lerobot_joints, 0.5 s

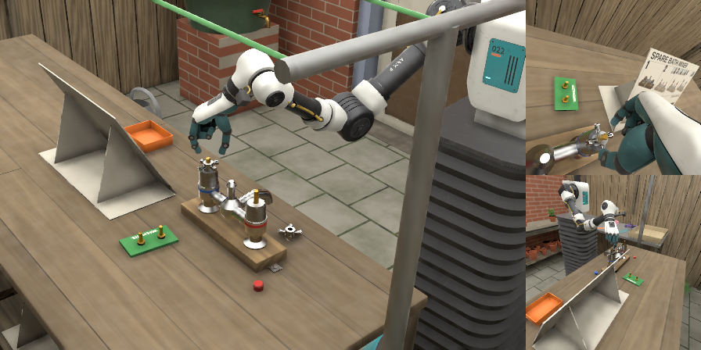R joints 41 19 83 -9 -96 37, 568 -434 196, 0 1 -100, 65 -76 -1, 24, tips 15 19 124, 15 74 125, 6 43 74, -10 40 66, -21 39 60. Torso joints 400. Base. Camera 1471 617 949, -62 -60 -51, -71 71 2
{"j1.pos": 41.1, "j2.pos": 18.8, "j3.pos": 83.4, "j4.pos": -8.7, "j5.pos": -96.4, "j6.pos": 37.5, "grip.pos": 25, "thumb_x.pos": 14.7, "thumb_y.pos": 19.4, "thumb_z.pos": 124.1, "index_x.pos": 15.2, "index_y.pos": 73.7, "index_z.pos": 125.1, "middle_x.pos": 6.4, "middle_y.pos": 43.2, "middle_z.pos": 73.8, "ring_x.pos": -9.6, "ring_y.pos": 40.0, "ring_z.pos": 66.4, "little_x.pos": -21.4, "little_y.pos": 38.6, "little_z.pos": 59.7, "t1.pos": 399.6, "forward.pos": 0.0, "left.pos": 0.0, "turn_left.pos": 0.0}

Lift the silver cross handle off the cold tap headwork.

{"j1.pos": 41.6, "j2.pos": 18.9, "j3.pos": 81.7, "j4.pos": -9.6, "j5.pos": -95.2, "j6.pos": 38.3, "grip.pos": 25, "thumb_x.pos": 14.8, "thumb_y.pos": 18.5, "thumb_z.pos": 124.2, "index_x.pos": 15.2, "index_y.pos": 73.6, "index_z.pos": 125.1, "middle_x.pos": 6.4, "middle_y.pos": 43.2, "middle_z.pos": 73.9, "ring_x.pos": -9.7, "ring_y.pos": 40.0, "ring_z.pos": 66.0, "little_x.pos": -21.3, "little_y.pos": 38.6, "little_z.pos": 59.7, "t1.pos": 399.7, "forward.pos": 0.0, "left.pos": 0.1, "turn_left.pos": 0.0}
